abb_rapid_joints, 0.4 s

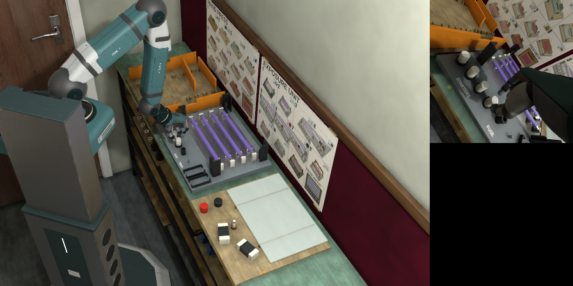R joints 38 56 137 -50 -8, 361 -221 893, -5 -8 -100, 86 -52 0, 14, tips 15 26 124, 15 68 125, 6 43 74. Torso joints 811. Base. Camera -989 -807 2225, 70 22 -68, 31 -95 0
MoveAbsJ [37.9,55.6,137.0,-49.8,-8.4], vmax, fine, tool0;
g_MoveTo 14.0;
Set_thumb [15.0,26.5,124.1];
Set_index [15.3,67.5,125.3];
Set_middle [6.4,43.5,74.2];
Set_torso [811.2];
Set_base [0.0,0.0,0.0];

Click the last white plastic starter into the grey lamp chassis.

MoveAbsJ [37.9,59.2,134.9,-51.4,-8.4], vmax, fine, tool0;
g_MoveTo 14.3;
Set_thumb [14.8,26.6,124.5];
Set_index [15.2,67.7,125.3];
Set_middle [6.3,43.6,73.7];
